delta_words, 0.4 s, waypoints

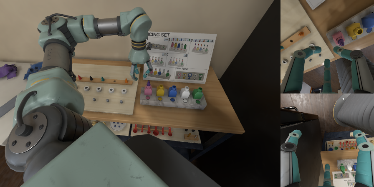R 394 281 -10, 0 100 0, -76 0 65, 142, tips 0 -82 147, 71 41 147, -71 41 147. L -6 379 458, 0 100 0, 99 0 -10, 39, tips 0 28 147, 23 -13 146, -24 -14 147. Base. Head 41 49. Camera 1403, 0 75 66, 100 0 0

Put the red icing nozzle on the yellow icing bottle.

R left 1 away 1 tipaway 0 L left 163 down 25 away 54 tipaway 0 open 1t500500500i501500500m500500500 B500500500 E499500
